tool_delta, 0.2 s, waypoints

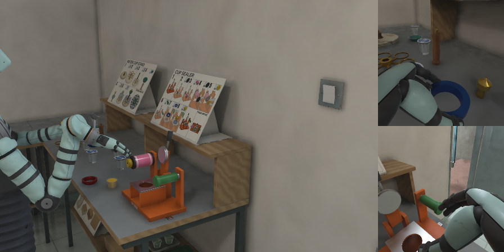R -257 480 1340, 44 71 55, 79 -1 -62, 62, tips 12 2 104, 17 76 106, 3 76 106. L -540 656 1986, 69 69 20, 27 0 -96, 44, tips 12 -2 105, 13 -81 106, 5 -37 53. Base. Camera 731, 0 27 96, 100 0 0

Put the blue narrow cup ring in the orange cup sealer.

R500500500500500500501t500500500i500500500m500500500 L527528472496500503485t501486500i501514501m500500500 B500500500
